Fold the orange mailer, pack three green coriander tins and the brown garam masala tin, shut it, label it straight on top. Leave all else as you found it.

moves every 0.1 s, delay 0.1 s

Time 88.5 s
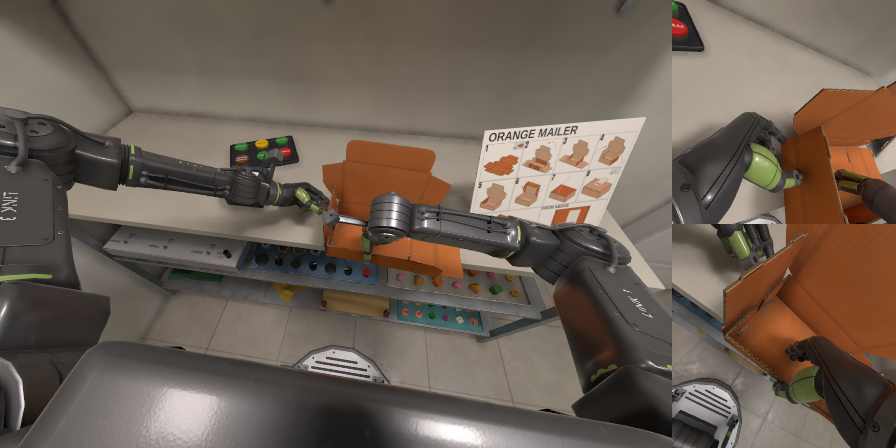C554 R515631318496595469512531594052t515536625i519606624m504601625r487607622l472604602e590581292 L488622353582549470488465407031t522486625i515423625m506456574r490460566l479460559e397546309 E508554

Lt502501500
R499500497
Rt500502500 L501500498502498501500t499499499
L504501495509494502500t497499500
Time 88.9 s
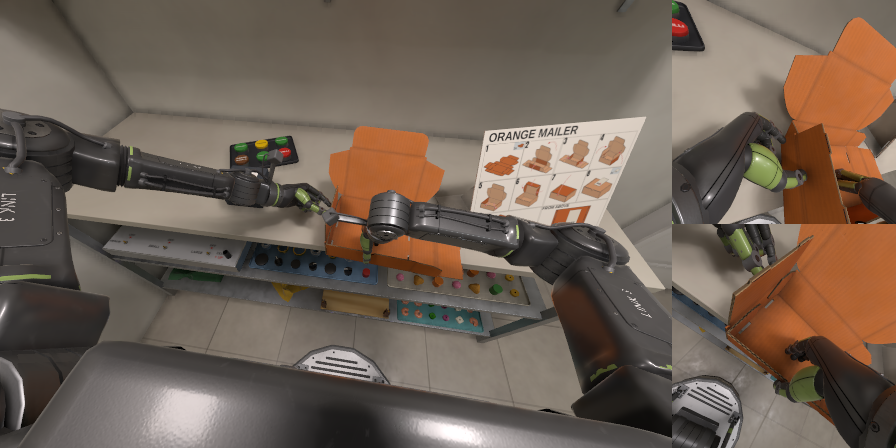C554 R515631318496594467511533594050t515538625i519606624m503602624r487607622l472604602e589581292 L488622353582549471488465407033t525487625i515423625m506456574r490460566l479460559e396546309 E508554

Re500500500 L504502492513490504500t495498500e478536484
L500500494509485504500t494498500e479538482
L497500497503482503500t492498500e487532486
L497500499501481502500t492498499
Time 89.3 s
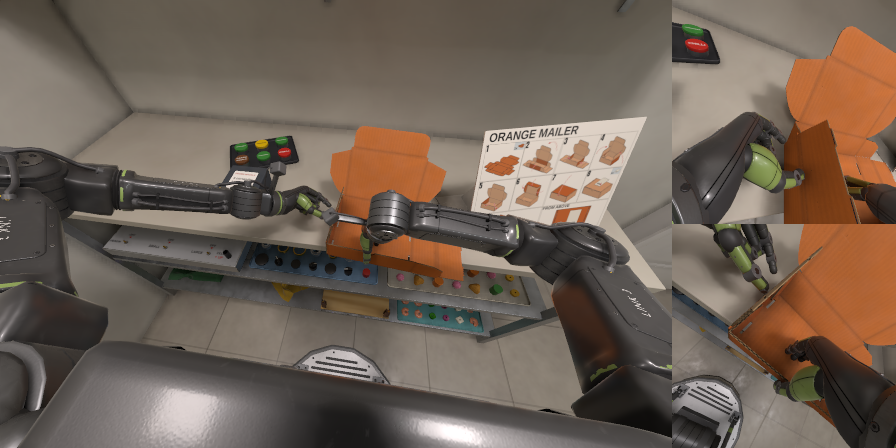C554 R515631318496594467512533594050t515538625i519606624m503602624r487607622l472604602e589581292 L488622352583555489503477403031t521485625i515423625m506456574r490460566l479460559e389557303 E508554

L497500499500481502500t494498499
L497499499500481503500t496499499e502520498
L497498498500481503500e505523499
L497499496499481503500e508522501
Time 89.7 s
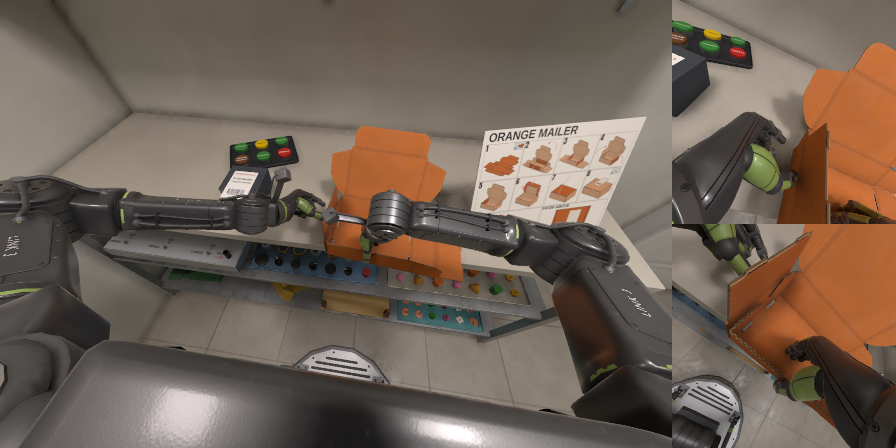C554 R515631318496594467511533594050t515539625i519606624m503602624r487607622l472604602e589581292 L486622353580558513530478407028t512483624i515423625m506456574r490460566l479460559e388566300 E508554

L498499493499482504500t501500501e511521503
L499498489500486505500t502501501e511518504
L499497485501492507500t503501501e509511504
L500496482502501510500t503503500e505502504
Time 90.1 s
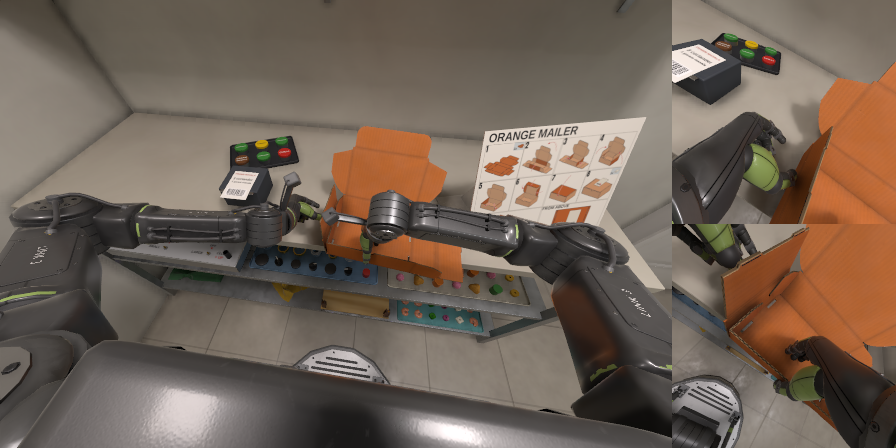C554 R515631318496594467511533594050t515539625i519606624m503602624r487607622l472604602e589581292 L484622351571563531554480418027t512481624i515423625m506456574r490460566l479460559e391575301 E508554

L503496481504507512500e504496505
L504496484506509514500t502504500
L504494487508508515500t501504501
L504494488509508515500t501504501
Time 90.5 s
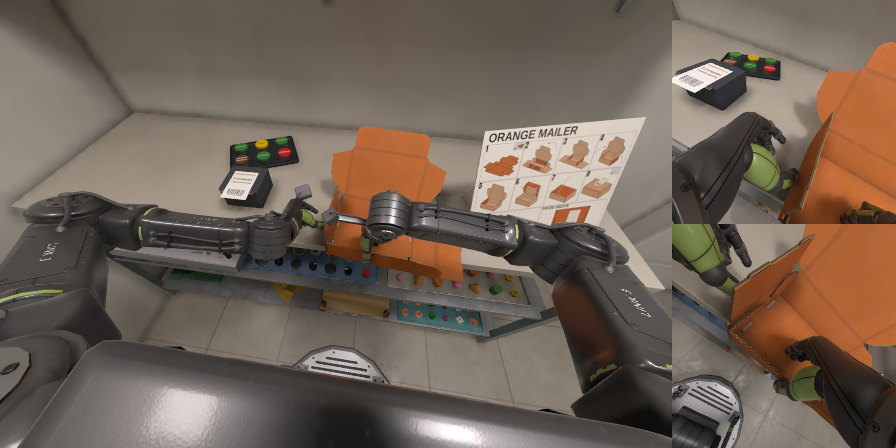C554 R515631318496594467511533594050t515539625i519606624m503602624r487607622l472604602e589581292 L484621344561573532551494414027t515482624i515423625m506456574r490460566l479460559e393575303 E508554

L505494490509508514500t501504501
L505495492509509513500
L505496493509510513500
L505497494510511513500t501506500e508494507
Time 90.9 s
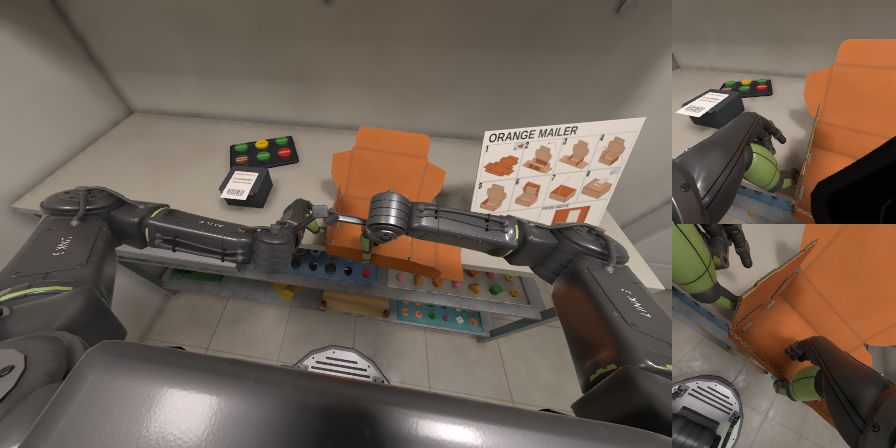C554 R515631318496594467511533594050t515539625i519606624m503601624r487607622l472604602e589581292 L484619340549580535540516410027t515481625i515423625m506456574r490460566l479460559e397574306 E508554

L506497495508511512500t500507500
L506498496504513511500
L506499497499514510500t499508500
L505500498495515509500t500509500
